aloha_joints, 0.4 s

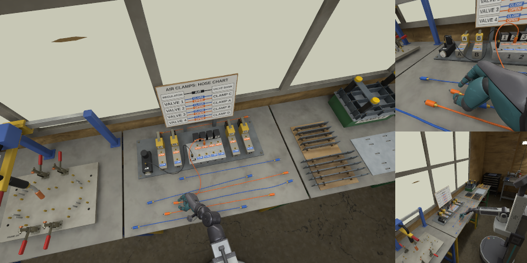R joints -5 79 33 46 -40 -3, 666 192 48, 2 69 -73, 100 -4 0, 5, tips 15 31 122, 16 65 123, 6 36 86, -8 31 78, -18 32 70. Torso joints 633. Base. Camera 493 103 1165, 47 -7 -88, -19 -98 -2
[-0.094, 1.376, 0.033, 0.811, -0.698, -0.059, 0.05, 0.015, 0.031, 0.122, 0.016, 0.065, 0.123, 0.006, 0.036, 0.086, -0.008, 0.031, 0.078, -0.018, 0.032, 0.070, 0.633, 0.000, 0.000, 0.000]

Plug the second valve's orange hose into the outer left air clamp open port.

[-0.142, 1.327, 0.043, 0.756, -0.577, 0.033, 0.05, 0.015, 0.030, 0.122, 0.016, 0.064, 0.123, 0.006, 0.036, 0.086, -0.008, 0.031, 0.078, -0.018, 0.033, 0.070, 0.633, 0.000, 0.000, 0.000]
